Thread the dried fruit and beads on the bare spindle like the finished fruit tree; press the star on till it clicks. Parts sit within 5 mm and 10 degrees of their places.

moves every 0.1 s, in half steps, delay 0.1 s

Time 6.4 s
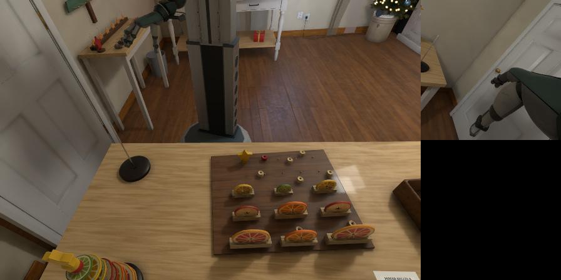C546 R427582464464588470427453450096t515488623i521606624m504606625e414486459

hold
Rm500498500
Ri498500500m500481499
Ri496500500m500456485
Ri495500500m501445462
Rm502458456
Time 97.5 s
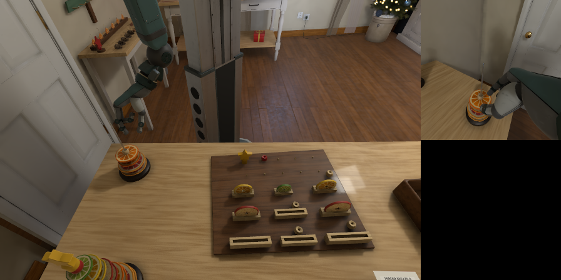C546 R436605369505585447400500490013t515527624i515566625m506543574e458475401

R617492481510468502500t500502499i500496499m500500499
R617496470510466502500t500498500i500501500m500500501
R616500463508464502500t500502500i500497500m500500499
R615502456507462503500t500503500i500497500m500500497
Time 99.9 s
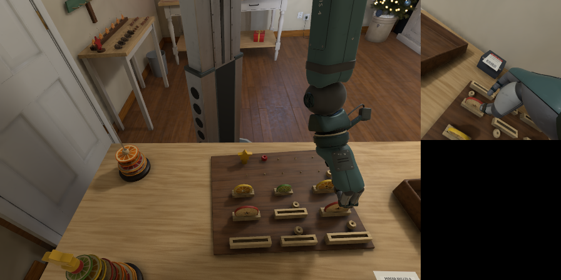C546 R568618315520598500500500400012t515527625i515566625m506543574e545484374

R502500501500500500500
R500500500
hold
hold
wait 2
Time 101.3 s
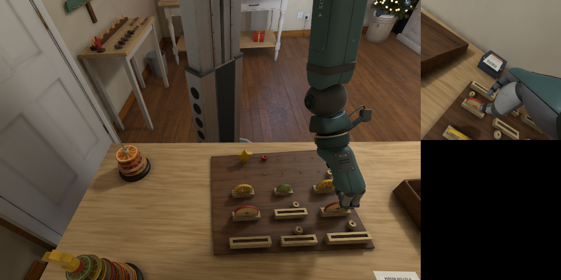C546 R568618314520598500501500400012t515527625i515566625m506543574e545485374

hold
R503518499
R506538501
R506542501500498500500
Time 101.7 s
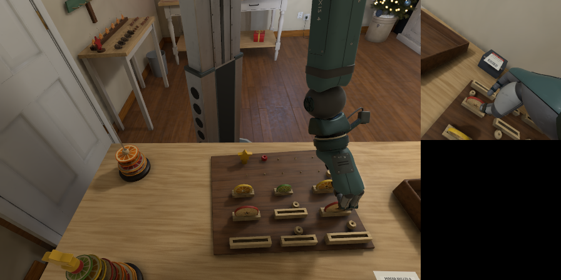C546 R568621315520598500501500400012t515527625i515566625m506543574e545487375

R506534501t500506500i500496500
R504520500
Rt500506500i500496500
R500500500500500500500t500505500i500496500
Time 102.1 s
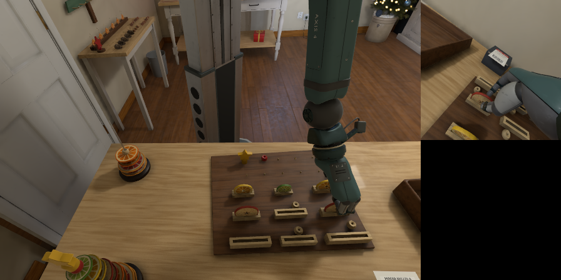C546 R570627314520598500502500400006t515532625i515563625m506543574e546495377

Rt500505500i500496500
Rt500505500i500496500
Rt500505500i501496500
Rt500505500i501496500
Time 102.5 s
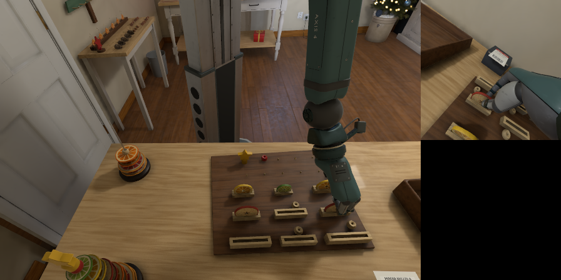C546 R570627315519598500502500400000t515538625i516559625m506543574e546495377

Rt500505499i501496500
Rt500503499i500499500
Rt500506498i500495498m500500499
Rt501509497i501491497m500500497
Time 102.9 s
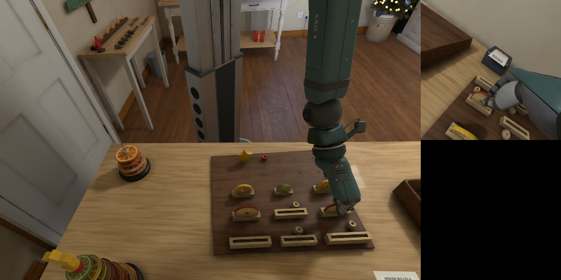C546 R570627315519598500502500400000t515540625i516558626m506543574e546495377

R500496500t501511496i502490496
R500478500m500500497
R497458501500502500500t501511496i502490496m500500497
R485452504500508496500m500500497
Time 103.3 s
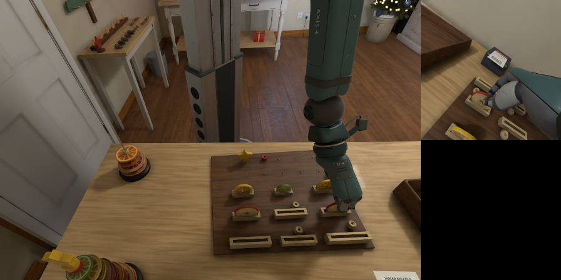C546 R570624315520598500502500400000t515542624i517557625m506543571e546493376

R466454511502520490500m500500497
R439456523503536479500
R413456531502550472500m500500497
R399460537502560466500
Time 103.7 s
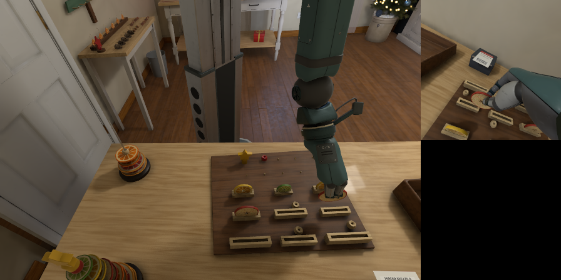C546 R560613318530595496482502402000t515542624i517556625m507544568e542481373

R393464541501564463500m500500497
R390468542498566462500
R390470542497566463500
R390474542495566463500t501510497m500501498
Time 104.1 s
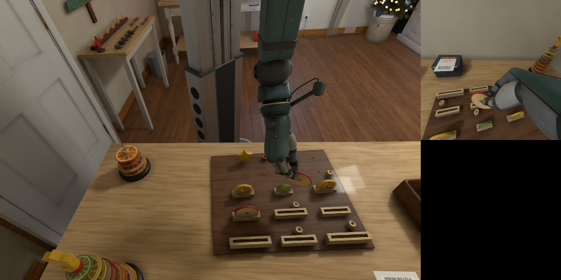C546 R538605326549584476440512421000t515542624i517556625m507544564e529472371

R393476541493566462500
R394476544492566461500
R394478544491566463500
R395480542488564464500
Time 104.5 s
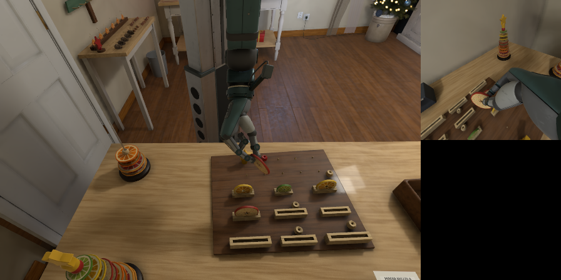C546 R516599334552567447416531456000t515542624i517556625m507545563e514469371

R397480543486564463500
R396480545484564462500
R397480543482564463500
R397480543481564465500
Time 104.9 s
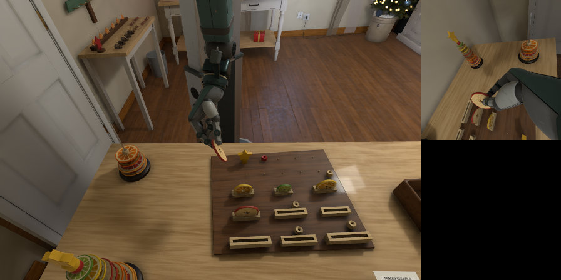C546 R493593342535547419415553494000t515542624i517556625m507545563e498469374

R397480543479564464500
R398480541476562465500
R398482539475562464500
R398484539473562463500
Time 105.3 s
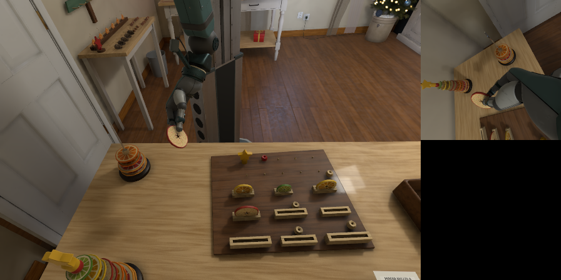C546 R470588350503526404437575519000t515542624i517556625m507545563e484468380

R398484541472560465500
R396486540469560466500
R397488538467558467500
R404494535470554471500
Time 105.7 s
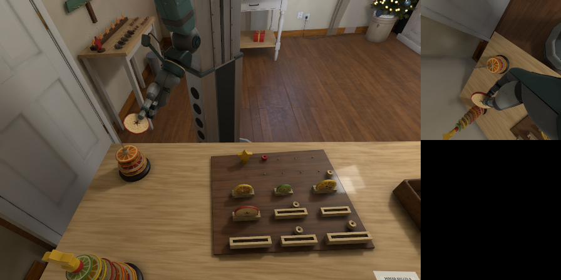C546 R447584358463509407469593521000t515542624i517556625m507545563e472466388

R418500530473544477500
R440508521479532484500
R463514514487520490500
R481510507495510496500
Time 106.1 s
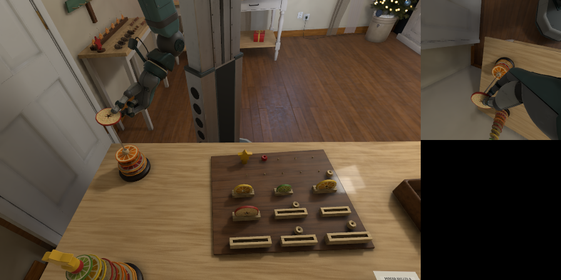C546 R431584364438501421489599510000t515542624i517556625m507545563e464467394

Rt502510496
R499500502
R499500502500500500500
R500500500501500498500
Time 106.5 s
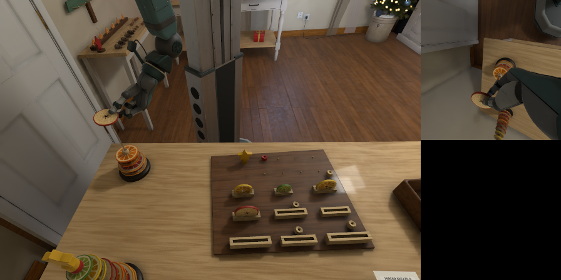C546 R429585364437501423491599509000t516542624i517556625m507545563e463468395

R503504499504500495500
R503510497508498493500
R502514496
R501520498
